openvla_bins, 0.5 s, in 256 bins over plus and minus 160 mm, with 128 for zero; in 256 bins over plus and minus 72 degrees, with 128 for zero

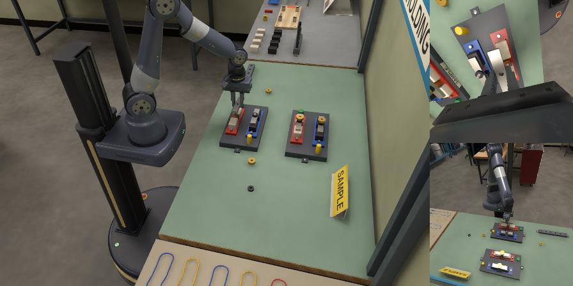R 95 -163 1415, 7 74 67, -95 -16 27, 22. Base. Camera 1816, -6 -74 -67

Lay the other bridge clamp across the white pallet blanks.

130 130 139 128 125 126 27 128 128 128
